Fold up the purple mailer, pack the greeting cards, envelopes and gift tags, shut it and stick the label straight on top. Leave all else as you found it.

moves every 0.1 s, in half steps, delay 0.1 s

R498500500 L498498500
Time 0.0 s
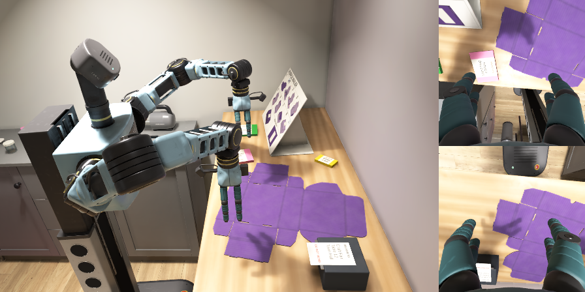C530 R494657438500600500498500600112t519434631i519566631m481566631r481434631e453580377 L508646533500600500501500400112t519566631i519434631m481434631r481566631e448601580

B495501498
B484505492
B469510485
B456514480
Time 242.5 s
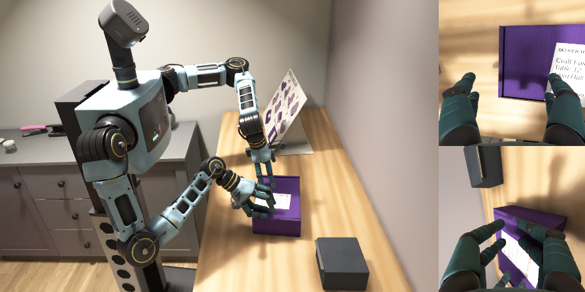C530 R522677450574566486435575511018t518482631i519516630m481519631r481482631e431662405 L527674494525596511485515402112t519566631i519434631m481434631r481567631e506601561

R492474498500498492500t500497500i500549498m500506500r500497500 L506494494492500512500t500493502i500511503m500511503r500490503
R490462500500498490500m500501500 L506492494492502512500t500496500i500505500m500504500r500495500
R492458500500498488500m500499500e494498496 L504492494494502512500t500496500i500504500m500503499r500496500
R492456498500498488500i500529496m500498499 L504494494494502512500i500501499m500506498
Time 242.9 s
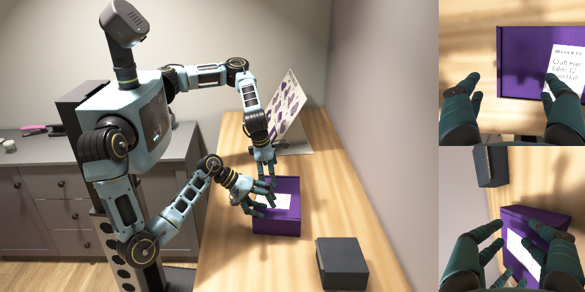C530 R521672450577563486438578510044t518478631i519539632m481524632r481479631e430662404 L528673493518598507484510402103t519560632i519441632m481440633r481560632e505601562

R492462500500500488500i500517497 L504494494492502514500t500496499i500503499m500502499r500497499
R488468502500500490500i500503500 L506496494492500514500t500494499i500508499m500508499r500491499
R482478506500498490500i500478503m500499500 L506496496492500514500t500496500i500504500m500504500r500496500
R474488511498498490500i500467502 L506496496492500512500t500495500i500509500m500510500r500491500
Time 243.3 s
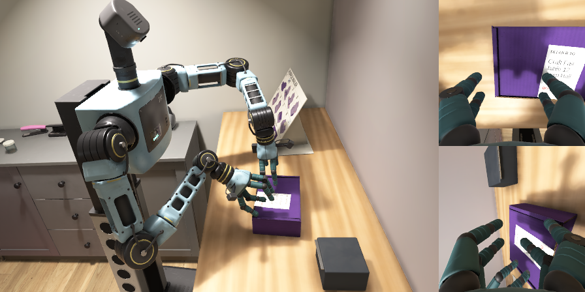C530 R520666450580558487443582510063t518478631i519557630m481522631r481479631e430662403 L529672492511599504483505402093t519555631i519446631m481446631r481554631e505601562

R464494517498498488500i500469500 L506498496494502512500t500494500i500505500m500505500r500495500
R454500521498498486500i500479498 L506498496494502510500t500489500i500510500m500509500r500490500
R449502525498498486500i500489499 L508500494t500495500i500504500m500504500r500496500
R447504525498498486500 L508502494498500504500t500495500i500509500m500504500r500491500
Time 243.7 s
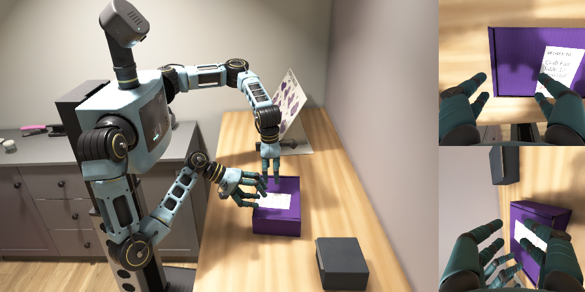C530 R515665453584552487449585508031t518478631i519525631m481521631r481479631e426662402 L530672491504600500482501402077t519546631i519453631m481453631r481547631e505602562

R451506527498496486500 L508504494t500495500i500504500m500504500r500496500
R459510527498496486500 L508506494t500489500i500510500m500510500r500490500
R471516527500498490500 L508506494t500494500m500508500
R481524526 L508508496t500487499i500520498m500520498r500480498
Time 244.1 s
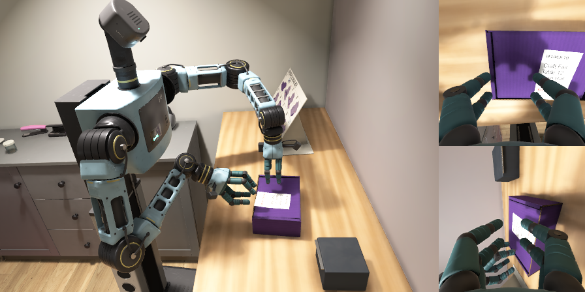C530 R507666457588545488455589506027t518478631i519522631m481521631r481479631e420662401 L532672490502600500482500402062t519539631i519460631m481460631r481540631e506603561

R491532530500500498500 L508508496t500495500i500505500m500505500r500495500
R499538534 L508508496t500495500i500505500m500505500r500495500
R503542536 L508508494t500495500i500502500m500503500r500498500
R505542536 L508508494t500494499i500510498m500510498r500490498
